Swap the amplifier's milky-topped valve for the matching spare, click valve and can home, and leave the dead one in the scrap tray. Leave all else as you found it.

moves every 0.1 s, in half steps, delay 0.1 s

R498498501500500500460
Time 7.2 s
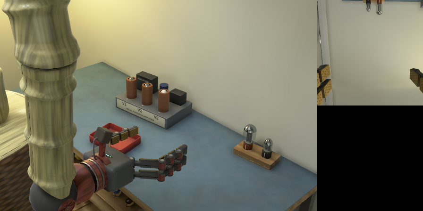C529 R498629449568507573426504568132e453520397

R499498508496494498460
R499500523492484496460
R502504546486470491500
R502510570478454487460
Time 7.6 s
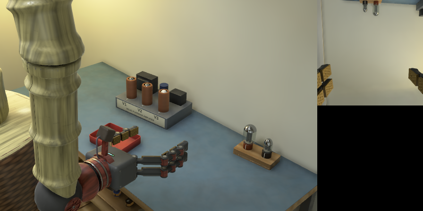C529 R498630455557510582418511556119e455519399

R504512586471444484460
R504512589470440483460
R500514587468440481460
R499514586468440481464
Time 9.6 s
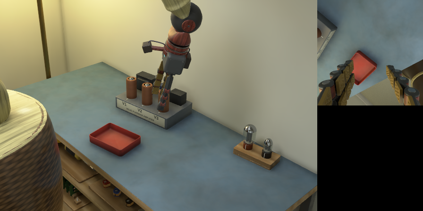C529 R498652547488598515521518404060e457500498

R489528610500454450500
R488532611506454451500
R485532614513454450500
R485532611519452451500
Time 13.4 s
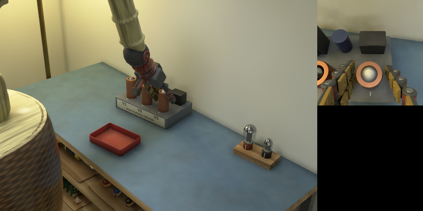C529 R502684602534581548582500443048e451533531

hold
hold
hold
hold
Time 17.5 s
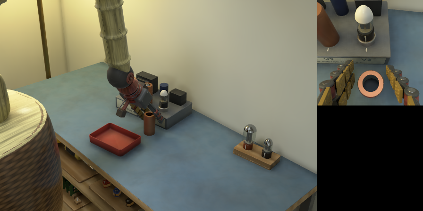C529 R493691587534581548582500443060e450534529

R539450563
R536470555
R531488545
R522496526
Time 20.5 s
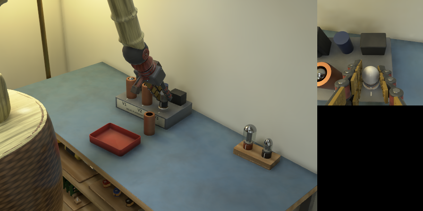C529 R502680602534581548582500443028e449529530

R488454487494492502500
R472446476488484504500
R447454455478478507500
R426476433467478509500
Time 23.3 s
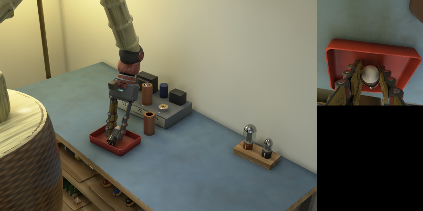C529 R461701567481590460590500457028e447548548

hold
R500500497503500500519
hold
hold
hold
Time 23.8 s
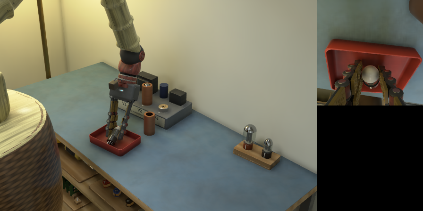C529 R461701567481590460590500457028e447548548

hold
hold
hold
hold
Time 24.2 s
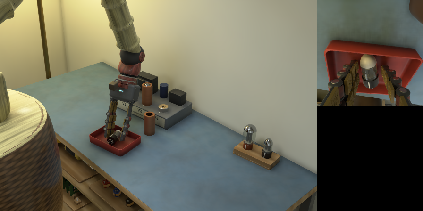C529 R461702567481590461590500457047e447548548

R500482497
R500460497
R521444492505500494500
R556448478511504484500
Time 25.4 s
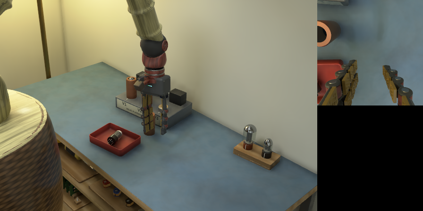C529 R500687554507599490583489445047e461525523

R610484463525508477500
R610482463525510479500
R607482466526508478500
R608482465526508478500
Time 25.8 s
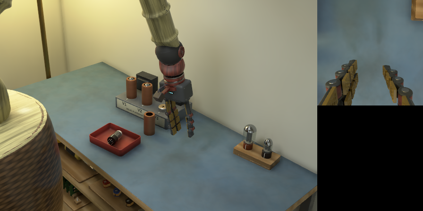C529 R525684547523597508577488437047e469523511

R605484464527508480500
R608482465527508480500
R608484465528508481500
R611482465528508481500
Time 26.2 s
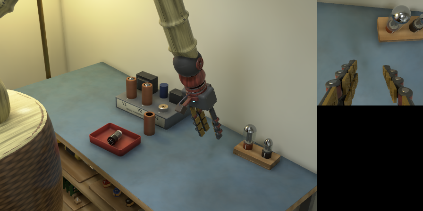C529 R544682541534591523572490432047e480524501

R607480463528508481500
R604480463528508481500
R595480467526506485500
R580484473522504486500
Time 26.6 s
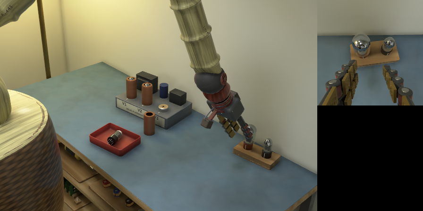C529 R566678534545581538568497426047e489530489

R554488482516504491500
R521494492
hold
R496496501
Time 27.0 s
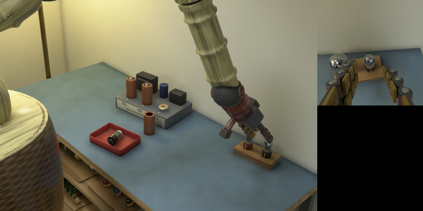C529 R576677531549575544566501425047e492533486

R497496500
R501500502
R513518510500500497500
R525542524
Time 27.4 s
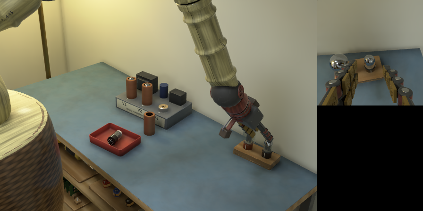C529 R576677532550575544566500425047e493535486

R536564538
R542568543499498498500
R535558537
R525538524
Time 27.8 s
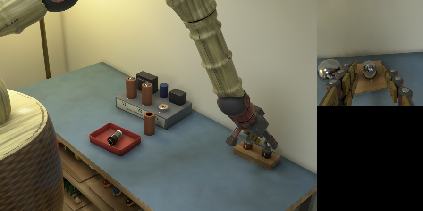C529 R584691539550575544567500426047e497551491

R511514512
R501502502
hold
R497496500502500499470
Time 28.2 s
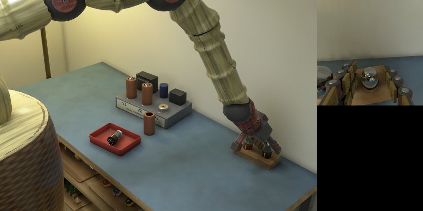C529 R587695541550574544567499426047e497554492

hold
hold
hold
hold
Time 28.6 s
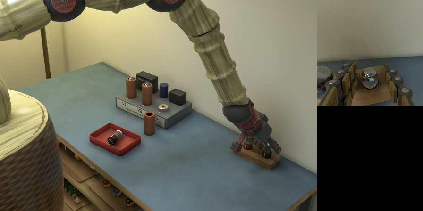C529 R587695542550574545567500426047e497555492

hold
hold
hold
hold
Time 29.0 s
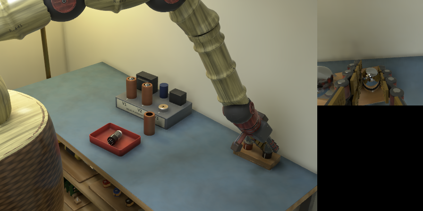C529 R587695542550574545567500426029e497555492

hold
hold
hold
hold
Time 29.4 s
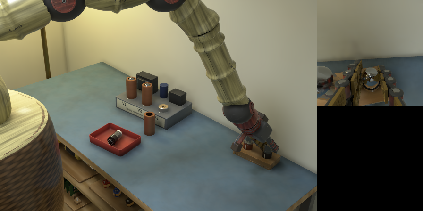C529 R587695542550574545567500426028e497555491

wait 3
R493494500
hold
hold
R496496501
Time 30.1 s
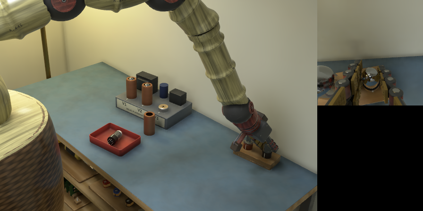C529 R586695542550574545567500426027e497554492

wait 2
R494476499
R494454499
R494426502
R490412503
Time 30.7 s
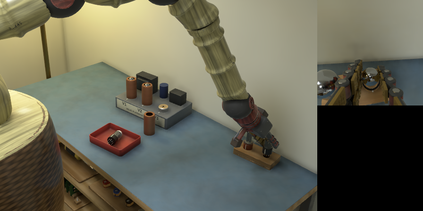C529 R586687542551574545567500425027e496548491

R485396506
R477390512
R467392522
R455400533498498501500
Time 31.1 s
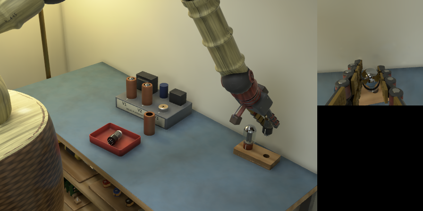C529 R583667544551574545567500425027e490530491

R439416545
R426432555500498500500
R412458563
R407478566
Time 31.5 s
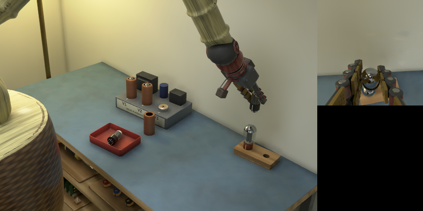C529 R569653554550574545567499426027e479516496

R406500568
R408514568
R407522566501498502500
R409524565
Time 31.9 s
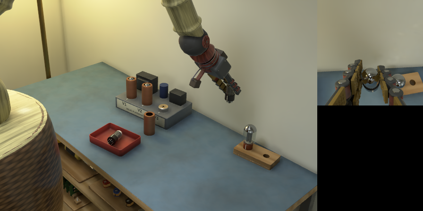C529 R551656567550574545567499426027e470514506

R409524565
R410524567500498500500
R410524567
R412524566500498500500
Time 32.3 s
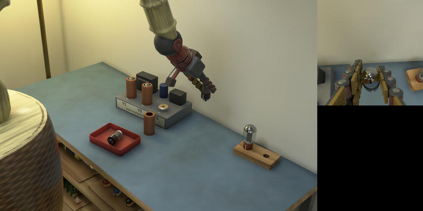C529 R533661580550574545568499427027e462516516

R410528564
R410528564501498502500
R410530564
R415530563
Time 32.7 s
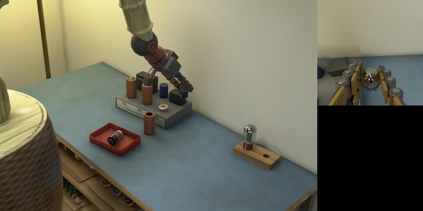C529 R515668593549574546568499427027e453520527

R420536557500498500500
R433540547
R459534528
R484522509
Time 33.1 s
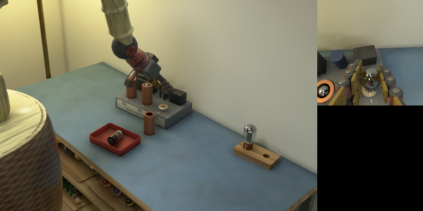C529 R502676603549574545569499427027e446527537

R500506497503498500500
Re512508516
hold
hold
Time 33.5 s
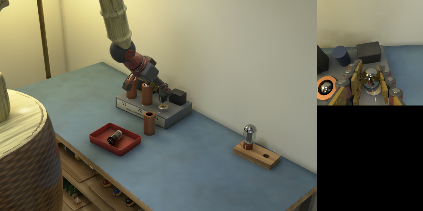C529 R502677603549574547569500428027e447528538

hold
hold
R502496496
R504498495
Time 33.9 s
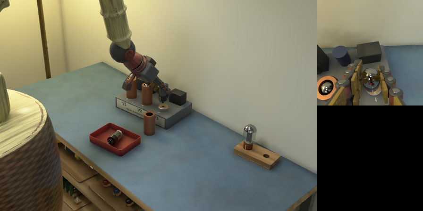C529 R502677603549574546569500428027e447528538

R505498494
hold
hold
hold
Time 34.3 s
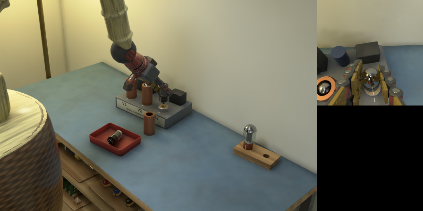C529 R502677603549574546569500428027e447528538

R499504496500502500500
R500510493
R500516493
R501516494
R500516497
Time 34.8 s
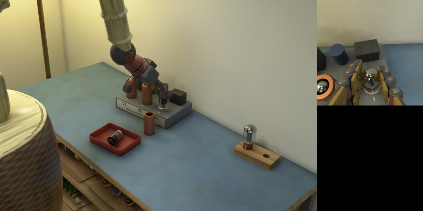C529 R502680602549574546569499427027e448531539

R500518497
R500522497
R500524497
R501528494
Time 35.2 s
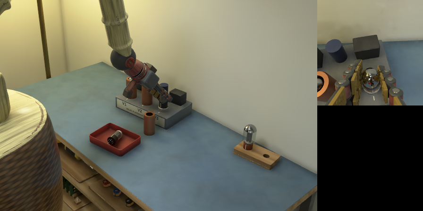C529 R502684603549574546569500427027e449534540

R501536494
R501538494
hold
hold
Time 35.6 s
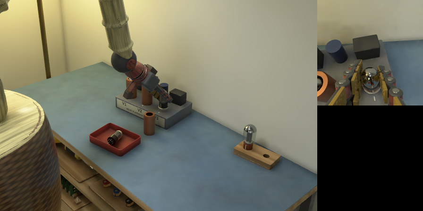C529 R503684602549573548569502427027e450536540

R499526496
R499516496
R499504496
R500494497
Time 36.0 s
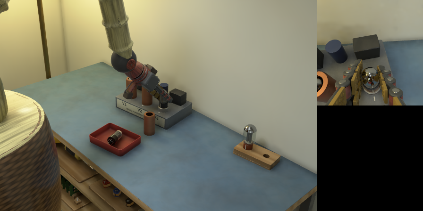C529 R503684602548573547568502427027e449535539

R500492497
hold
hold
R500492497495498496520
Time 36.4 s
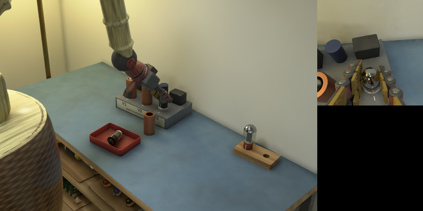C529 R503684602548574547568502427027e449534539

hold
hold
hold
hold
hold
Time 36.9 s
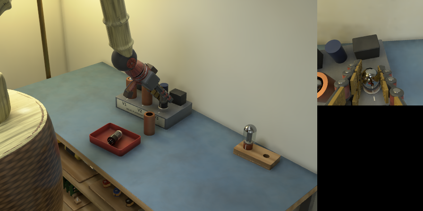C529 R503683602549574546569500427038e449533539

hold
R500498497
R490492487500500500513
R471482471
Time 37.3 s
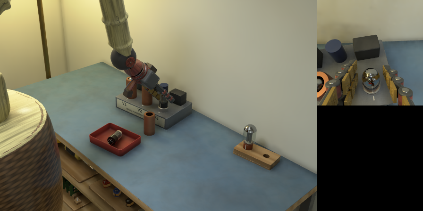C529 R502683602549574546569499427048e448533539

R459472451498496501500
R456470438495488504500
R460478430492480509500
R461492424490478510500
